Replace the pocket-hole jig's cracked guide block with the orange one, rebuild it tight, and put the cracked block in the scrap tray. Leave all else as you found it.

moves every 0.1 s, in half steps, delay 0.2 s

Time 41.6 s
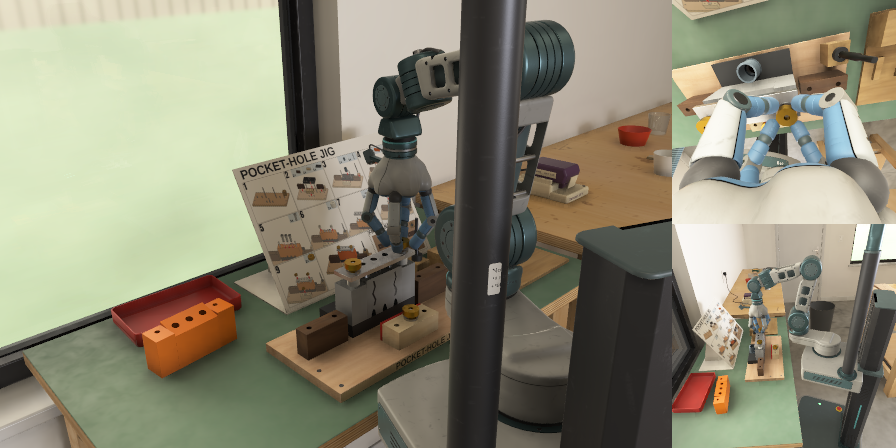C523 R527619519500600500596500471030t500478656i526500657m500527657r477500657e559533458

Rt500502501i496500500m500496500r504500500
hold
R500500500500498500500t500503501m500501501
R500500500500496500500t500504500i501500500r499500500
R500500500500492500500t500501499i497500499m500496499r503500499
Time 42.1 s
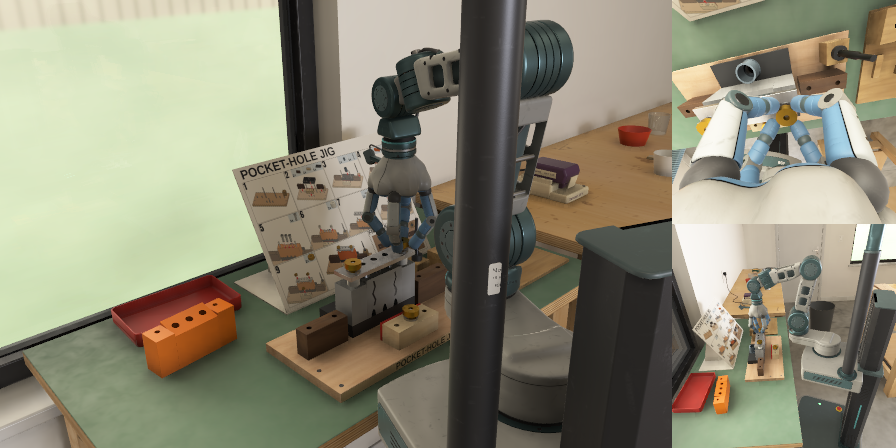C523 R527619519501600500596499472028t500479657i525500658m500526658r479500657e559533458

R500500500500472500500t500504497i490500496m500489495r509500496
R500500500500448500500t500505497i488500495m500486494r512500495
R500500500500418502500
R500500500500394502500t500506498i488500495m500486495r512500495e528498517
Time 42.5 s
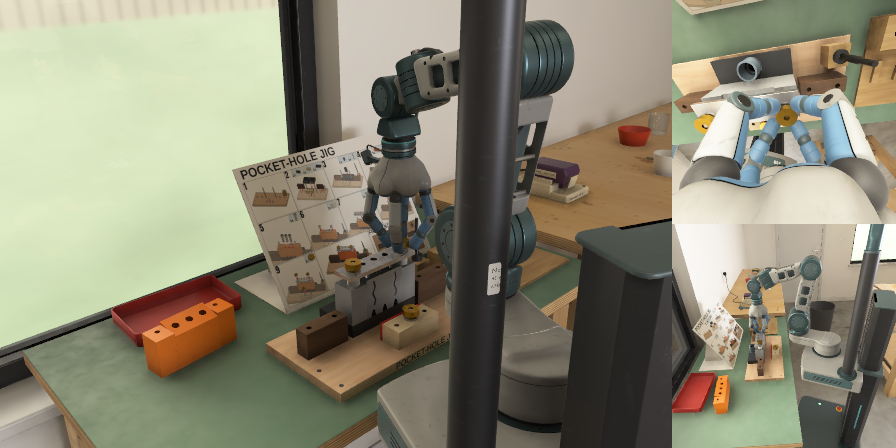C523 R527619518501600500599499486026t500481656i524500657m500525657r480500657e560533459

R498500502500384500500t500506497i487500494m500485493r513500493
R498500502500382500500t500507497i486500494m500483493r514501493
R496500503500382502500r515501493
R495498505498382502500m500484493r515501493
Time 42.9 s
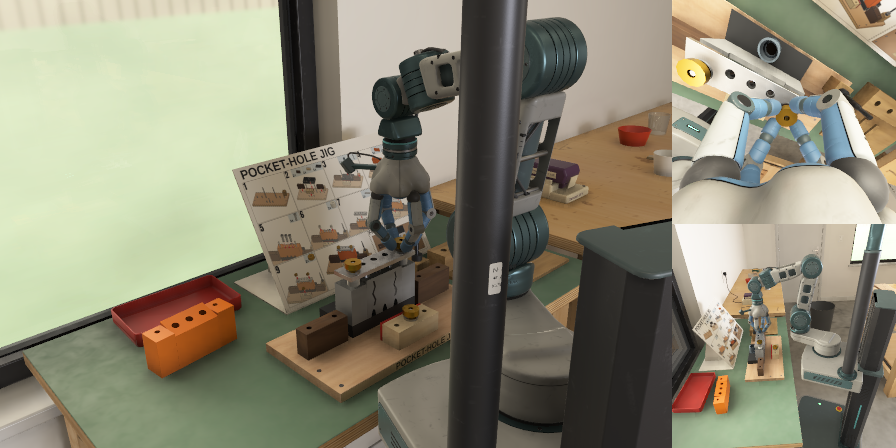C523 R527619518501600500581499558024t500482656i523500657m500525657r480500657e565532462

R495498505500382502500i487501494r514501493
R493500504500380502500
R491500504500380502500
R490500502500380500500
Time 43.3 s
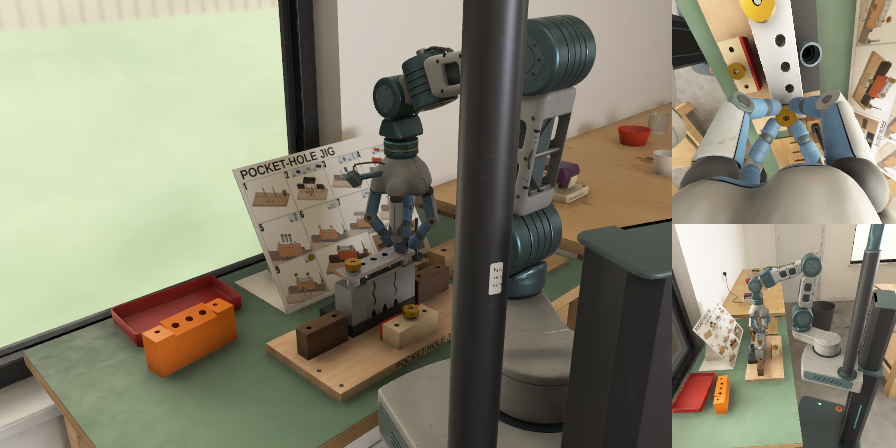C523 R528619518501600500508500600024t500482656i522500657m500525657r480500657e569532464

R490498502500380502500
R490498500500380502500i488501495m499484493r516501493
R490500500500382502500i489501495m499485493r516501492
R489500498500382500500i489501495m499486494r516501492
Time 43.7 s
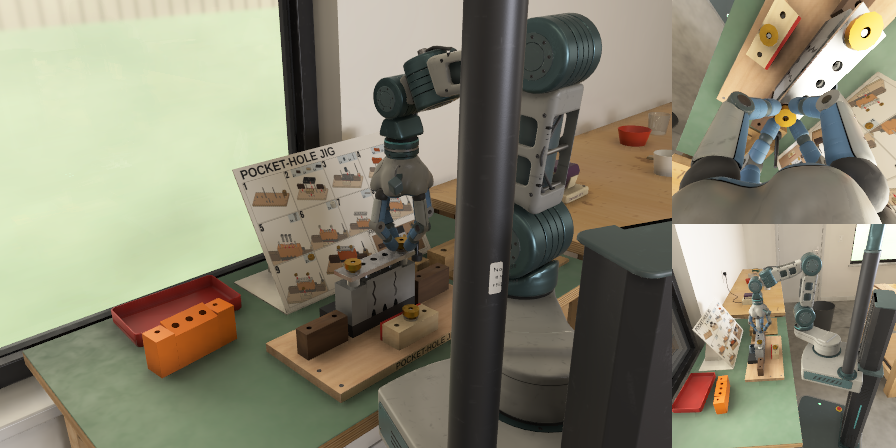C523 R528619519501600500429500571024t500481657i521500656m500523657r479500657e571532466

R489498498500380500500i490501495m498488494r517501491
R491498498498380500500i490501495m498488494r517501492
R491500498498380502500m498489495r517501492
R491500498500380502500m498489495r517501492
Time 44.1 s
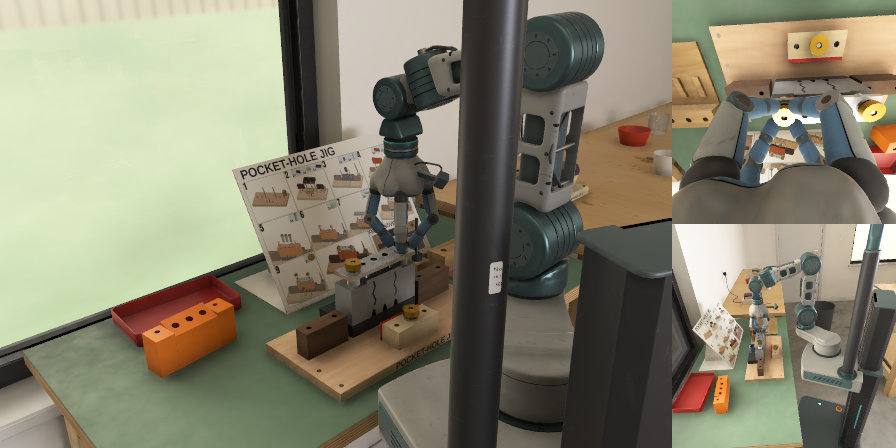C523 R527619519501600500400501492023t500480657i521500656m500522656r479500657e573532468

R493498495500382502500m498489495
R493498495500382500500i489500495m498489495r516500492
R493498495498380500500m497489495
R495496495498382500500t500510495m497489495
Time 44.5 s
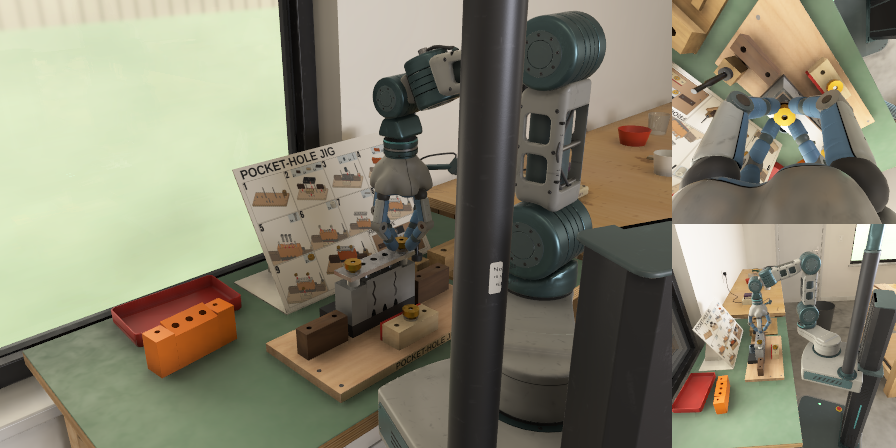C523 R527619519501600500441500419023t500480657i522500657m500522656r480500657e574532469

R495496497500392502500m497489495
R495494497500410502500m497489495
R495494497500446500500i488499495m497489495
R495494497500480500500i488499495m497489495r516499492
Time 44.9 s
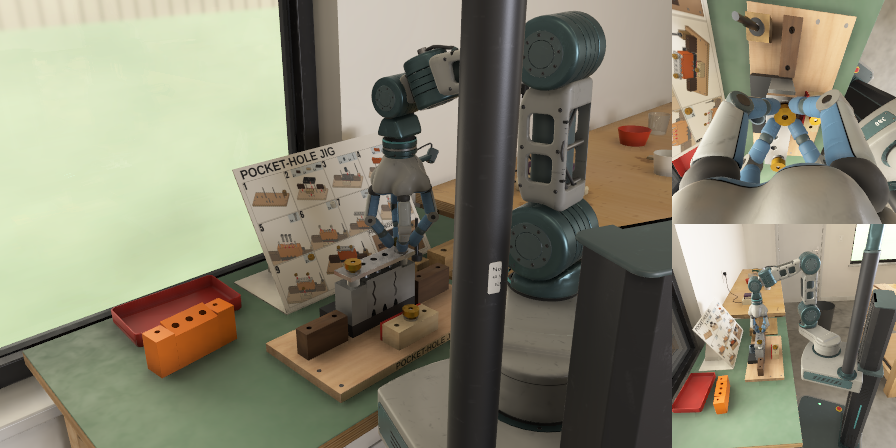C523 R527619519500600500519500402023t500480657i522500657m500522657r480500657e575532470

Ri488499495m497488495r516499492
Ri488499494m497488494r515499492
R500500498500500500500i488499494m497488494r515499492
Ri488499494m497488494r515499492
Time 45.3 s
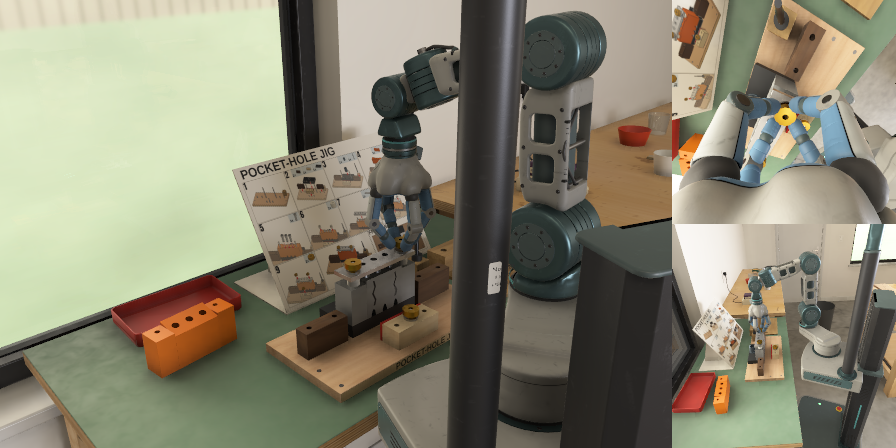C523 R527619519501600500534500406023t500480657i523500657m500522657r481500657e575532470

R500498498i488499495m497489495r516499492
Ri488499495m497489495r516499492
R500500500i488499495m497489495r515499492
Ri488498495m497489495r516499492
Ri488498495m497489495r515499492
Ri488498495m497489495r515499492
Ri489498495m497489495r514499493
R500498498t500504498i495499498m499495498r507499497
R497494496500504500500t500499500i501500500m500501500r499500500
R497494496500520502500t500498500i502500500m500502500r498500500
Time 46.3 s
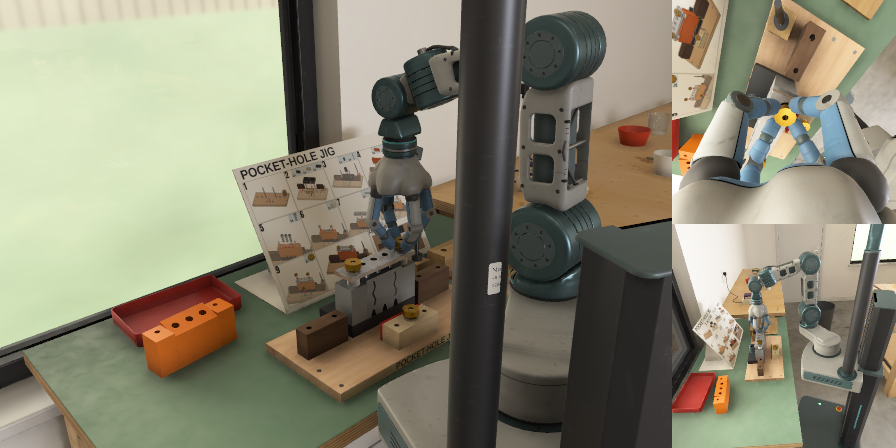C523 R527619519501600500534500406023t500480656i522500657m500522657r480500657e575532470

R497496496500542502500t500496500i504500500m500504500r496500500
R498498498500570500500m500504500r496500500
R498500500500598500500m500502500
R500500500500614500500
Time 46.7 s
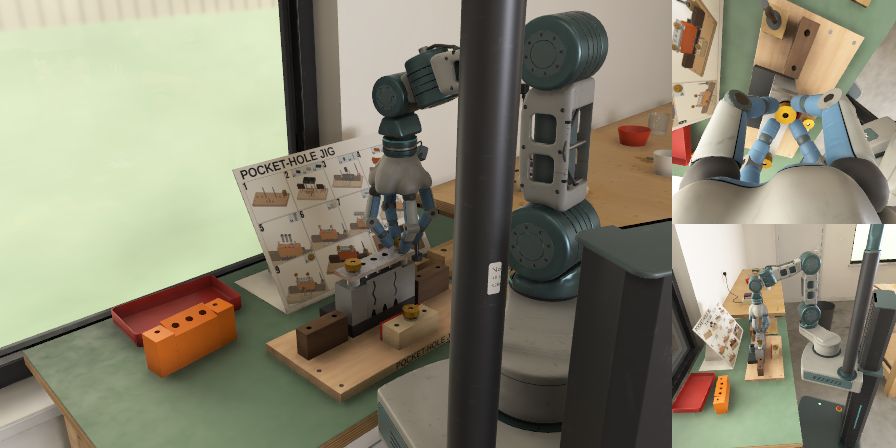C523 R527618519500600500513500401030t500476657i527500658m500525657r478500657e575532469

R502500500500618500500m500499500
R500500500500616500500i499500500
R500502500500616500500t500500499
R500500498500618500500t500501499
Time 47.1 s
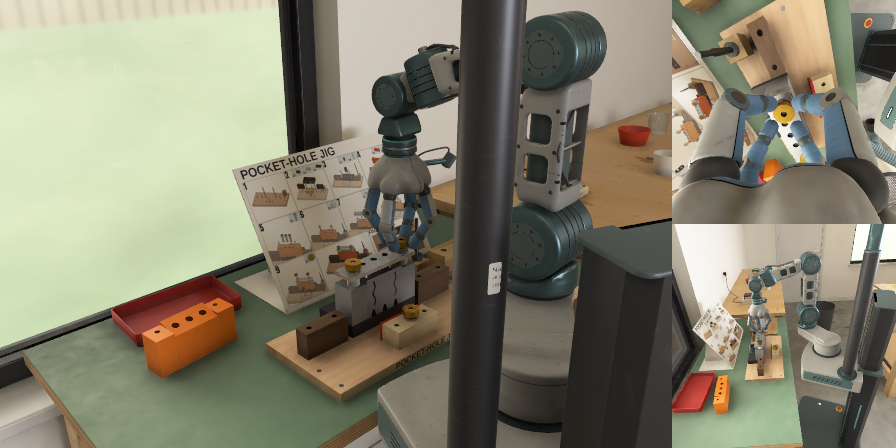C523 R527618519500600501436500423033t500474657i527500657m500526657r475500657e573532468

R500500498500618500500
R500500500500616500500
R498500500500616500500t500502500
R500500500498618500500
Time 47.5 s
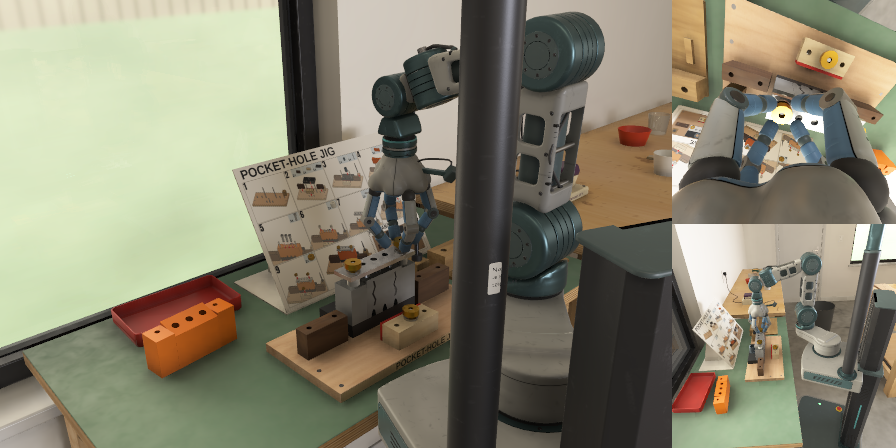C523 R527618519500600501400500499033t500474657i526500657m500526657r475500657e572532466

R500500500500618500500
R500500500500618500500t500502499e493500493
R500500498500616500500
R500500500500616500500t500500499r502500499
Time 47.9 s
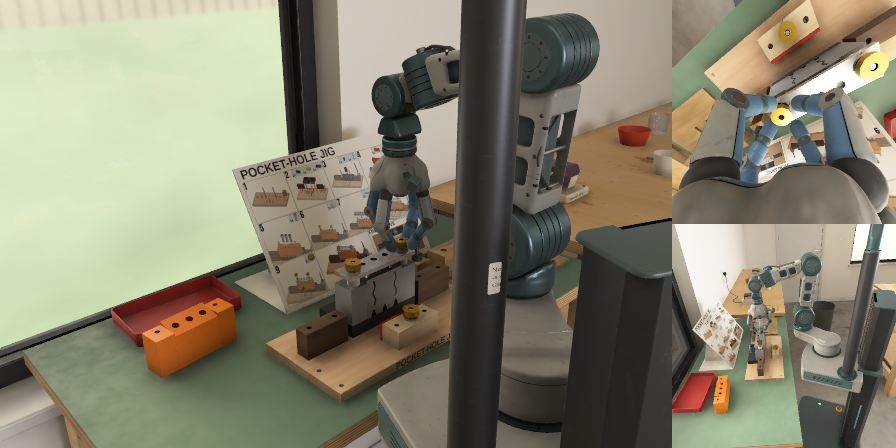C523 R526618519500600500435500576032t500475657i526500657m500526657r474500658e569532465

R500500500500618500500t500499501
R500502500500618500500t500499501r503500499
R500502500500616500500
R500500500500616500500r501500500
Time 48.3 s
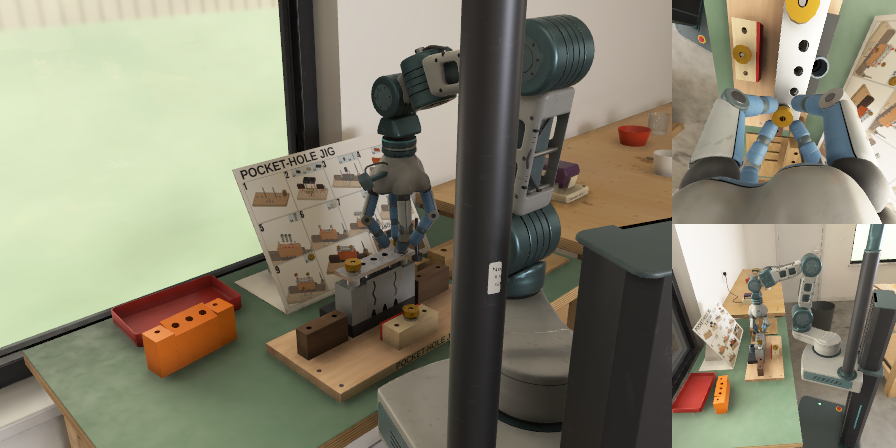C523 R527619519500600500516500599032t500475656i526500657m500526657r474500657e566532462

R500500500502618500500
R500500498502618500500e481502486
R498500498500616500500
R500500500500610500500
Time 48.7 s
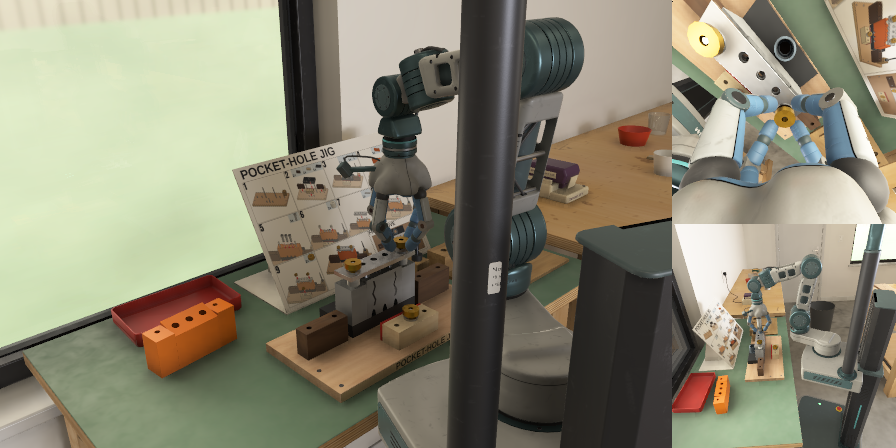C523 R527619519500600500586500552032t500475657i526500657m500526657r475500657e561533459

R500500500500598500500
R500500500500568500500m500498499
R500500500500530500500
Rm500499500
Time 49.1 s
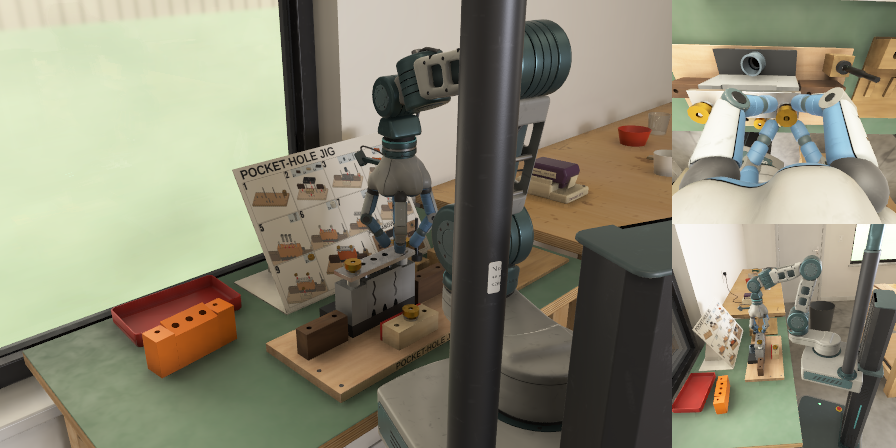C523 R526619519500600500598500479033t500475657i526500657m500527657r475500657e556533456

hold
Ri499500500m500501500
Rt500504500i496500500m500501500r504500500
hold
Ri495500500r504500500
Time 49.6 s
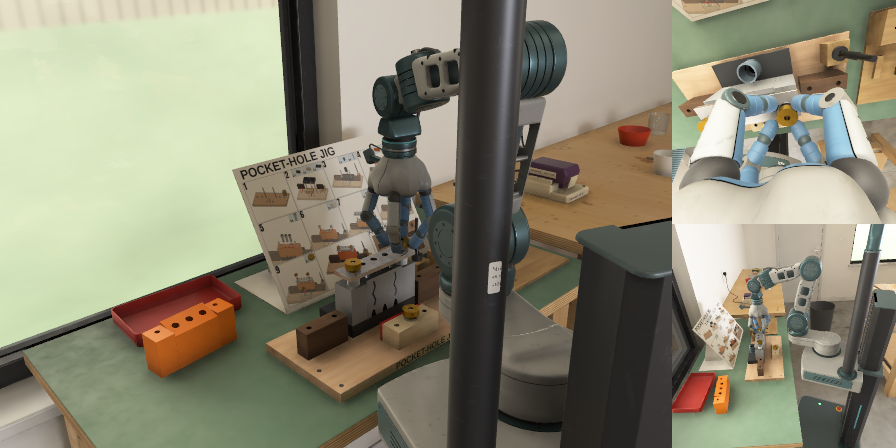C523 R526619519500600500596500472032t500475657i526500657m500527657r475500657e556533456

R500500500500496500500t500504501i501500500r504500501
R500500500500480500500r504500500
R500500500500458500500t500504500r505500500
R502500500500430500500t500506500r499500500
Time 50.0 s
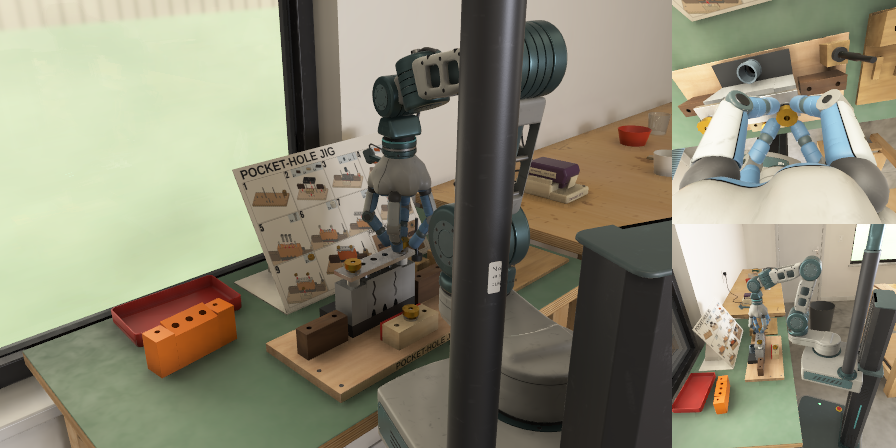C523 R526619519500600500597500475028t500480657i525500658m500527657r480500658e557533456

R502500500500402500500t500503499i494500498m500496499r505500498e528500517
R502500502500388500500t500506496i488500495m500489496r512500494
R502500502500384500500t500509494i484500493m500483493r518500491
R501500504500382500500
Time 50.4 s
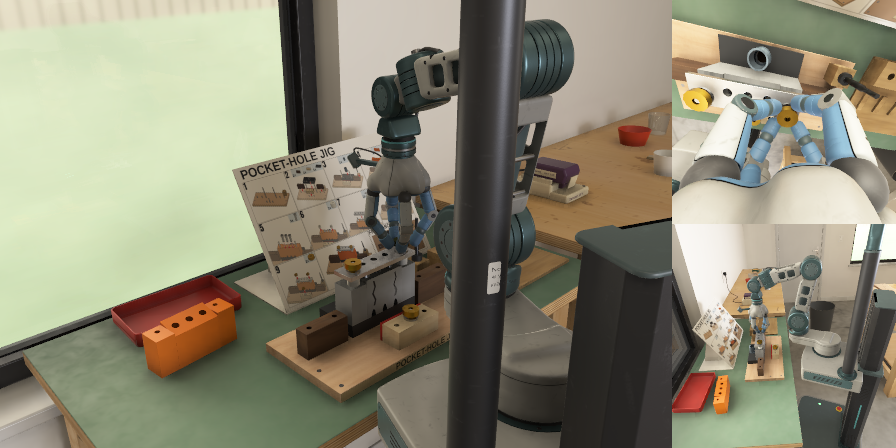C523 R526619518500600500595500532026t500483658i524500657m500528657r480500658e561533459

R499500504500382500500
R497500507500382502500
R497500507500382502500
R495500507500382502500i488500495m499485494
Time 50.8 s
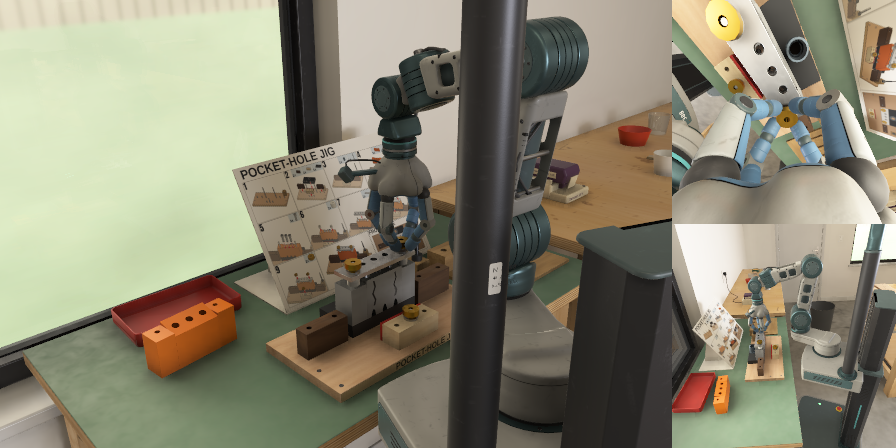C523 R527619518501600500538500593024t500483657i522500656m500526657r481500658e566532462

R493500507500380502500
R491500506500380502500
R489500504500380500500
R486500503500380500500m499486494
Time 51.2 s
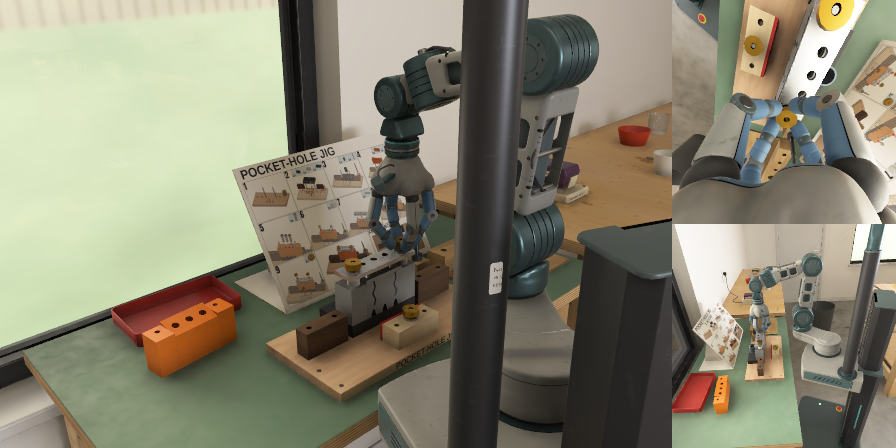C523 R528619518501600500444500583024t500483657i522500657m500526657r481500658e570532464

R486500503500380502500m499486494
R486500501500380502500m498486494r517501491
R485500499500380502500m498487494r517501491
R485500497498380502500m498487494r517501491
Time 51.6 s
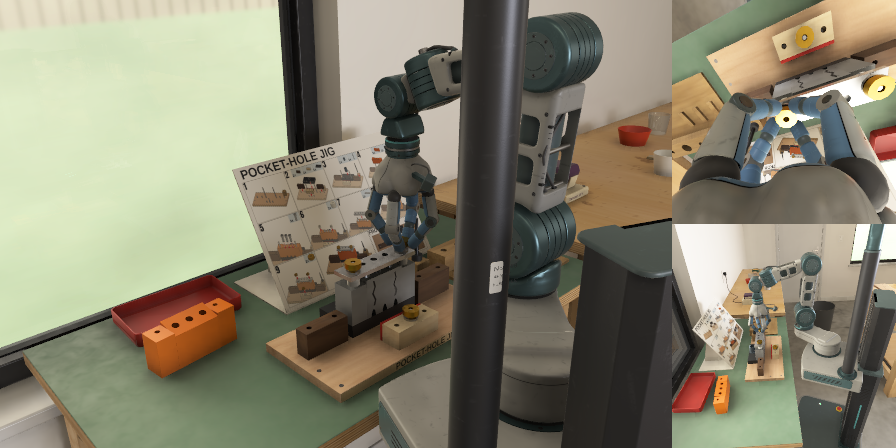C523 R528619519501600500403501522024t500483657i522500657m500525657r480500658e572532467

R485500495498380500500m498487494
R486500493500378500500i486500493
R488500492500378502500
R490500492498380502500
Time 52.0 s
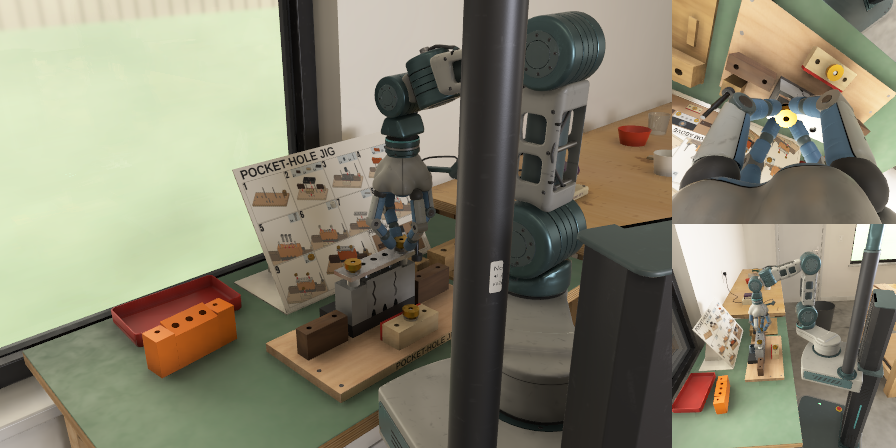C523 R528619520501600500420501440024t500482657i523500657m500525656r481500658e573531468

R492498491498382500500
R494496491500388500500
R494496491500398500500
R496496491498430500500
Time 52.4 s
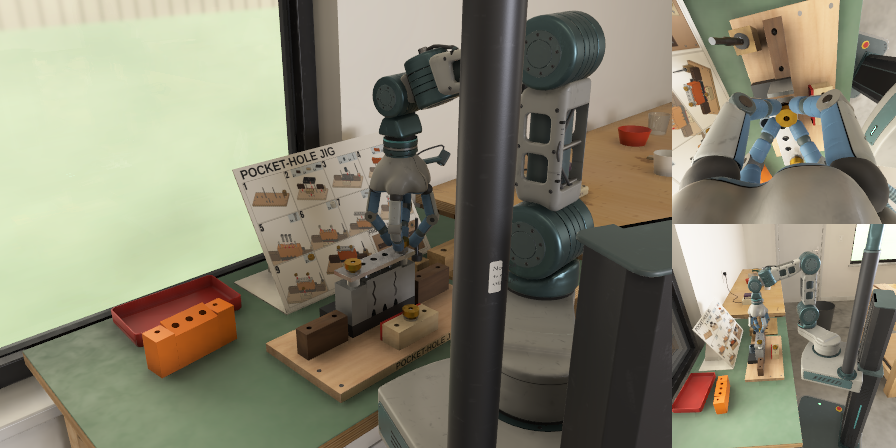C523 R527619520501600500493500400024t500482657i523500657m500524656r481500657e574531469

R498498492498468500500
R498498492
Rr515500492
hold
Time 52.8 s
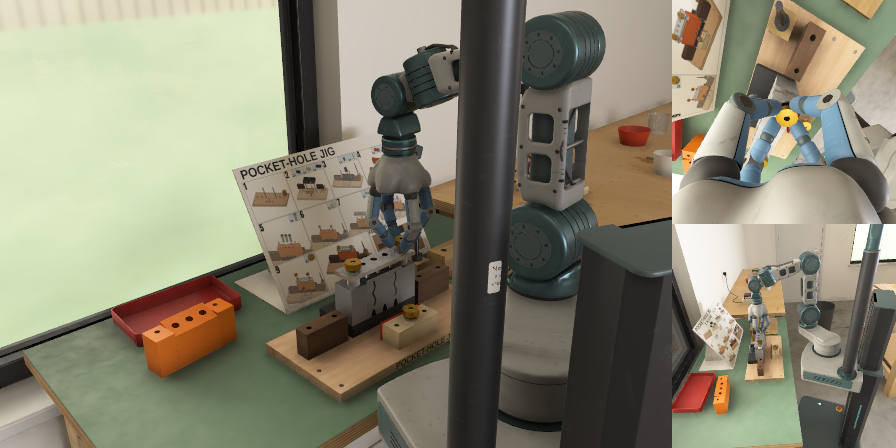C523 R527618519500600500534500406023t500482657i523500657m500525656r482500657e574532469

R498492492
R498482492
R498478480500514500500
R494478462500534500500
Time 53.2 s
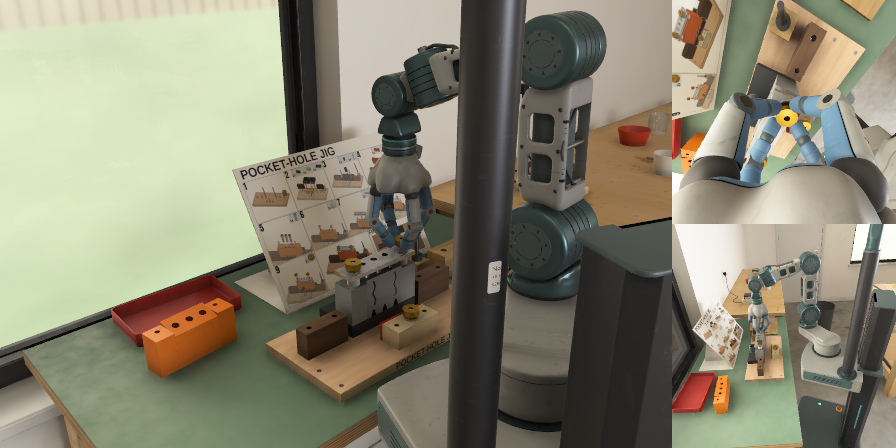C523 R527618519500600500534500406024t500482657i523500657m500525656r482500657e575531469

R490486441500556500500t500508497i486500494m501487495r514500494
R486500415498572500500t500509496i485500493m501485494r515500493
R485510397498578500500m501485494
R484514393498578500500m501485493
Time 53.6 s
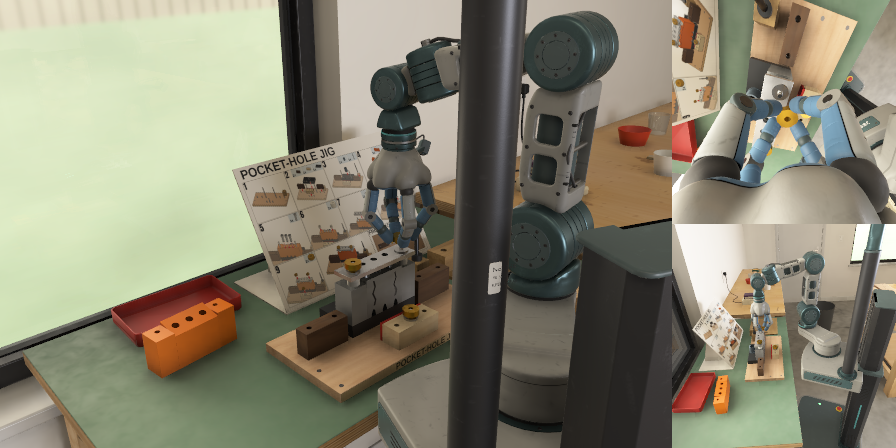C523 R525614510500600501505501400024t500483657i523500657m500526657r481500657e580532463

R480520396498580500500m501485493e532512508
R477528399498586500500e518506527
R473540410498590498500e491494537
R467554427496594501500e459482527
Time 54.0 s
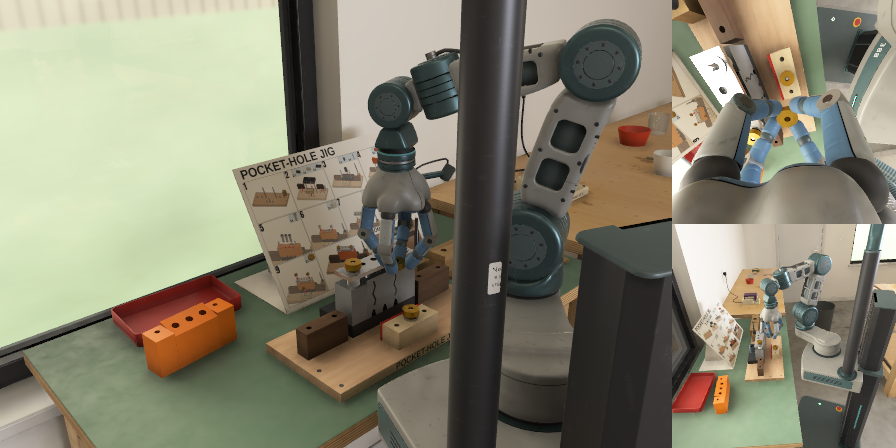C523 R521618487500600501448501414023t500483657i523500657m500526657r481500657e587535465

R460570455496592501500e431480512
R458584482498586500500
R460590502498578500500
R464590512498572502500
